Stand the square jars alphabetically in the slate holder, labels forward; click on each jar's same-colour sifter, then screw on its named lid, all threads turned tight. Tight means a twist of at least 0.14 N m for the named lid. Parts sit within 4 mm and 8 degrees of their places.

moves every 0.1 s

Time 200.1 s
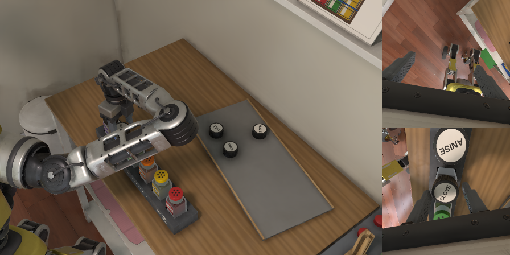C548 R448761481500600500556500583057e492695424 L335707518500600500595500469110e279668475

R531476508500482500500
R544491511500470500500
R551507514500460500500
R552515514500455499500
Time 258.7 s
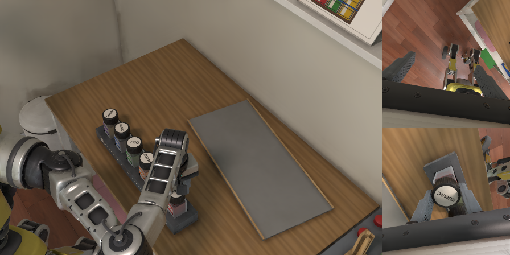C548 R490764422500600500410500456047e469710353 L335707518500600500595500469110e279668475

R500500500500503500500
R500501500500516500500
R500501500500531500500
R500501500500544500500
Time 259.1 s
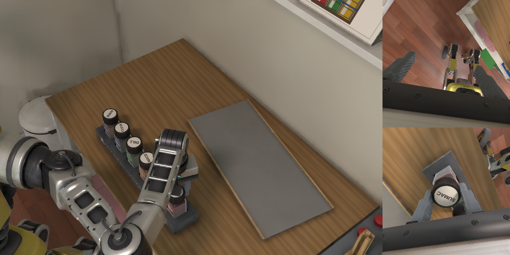C548 R490765422500600500403500478047e469709353 L335707518500600500595500469110e279668475

R500501500500553500500e499494501
R500501500500557500500
R500501500500558500500
R500501500500558500500e498491501
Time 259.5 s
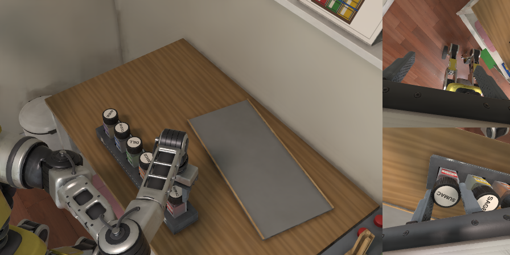C548 R490765422500600500416500555047e468705353 L335707518500600500595500469110e279668475

R500501500500558500500
R500501500500558500500
R500501500500558500500e497490501
R500501500500557500500
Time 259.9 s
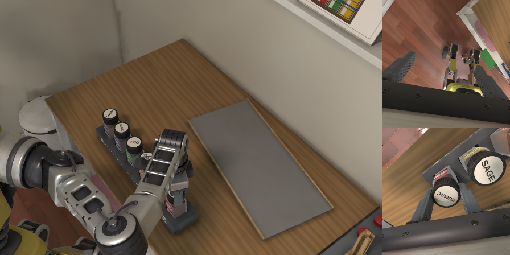C548 R490765422500600500487500599047e467701354 L335707518500600500595500469110e279668475

R500501500500557500500
R500501500500558500500e497489502
R500501500500558500500
R501501500500558500500
